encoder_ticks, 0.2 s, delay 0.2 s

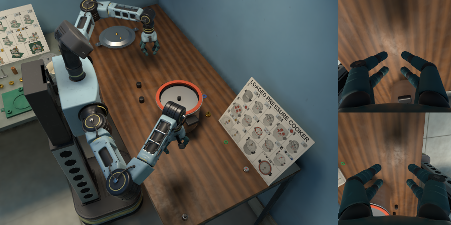R joints 101 89 -79 125 103 -108 -141, 347 -353 228, 0 0 -100, -100 0 0, 53, tips 19 -34 131, 19 35 131, -19 35 131, -19 -34 131. L joints 121 64 -115 104 -75 89 28, 459 302 181, -1 -3 -100, 99 -16 0, 26, tips 19 21 131, 19 -22 131, -19 -21 131, -19 21 131. Torso joints 647. Base. Camera 97 -966 1282, 22 58 -78, 94 -35 0
3202,3058,1151,3470,3225,819,438,53,19,-34,131,19,35,131,-19,35,131,-19,-34,131,3420,2777,740,3233,1192,3058,2365,26,19,21,131,19,-22,131,-19,-21,131,-19,21,131,647,0,0,2048

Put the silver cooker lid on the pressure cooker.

3202,3057,1150,3470,3224,818,439,53,19,-34,131,19,35,131,-19,34,131,-19,-34,131,3413,3002,745,3217,1084,3125,1806,27,19,21,131,19,-22,130,-19,-22,130,-19,21,132,647,0,0,2048
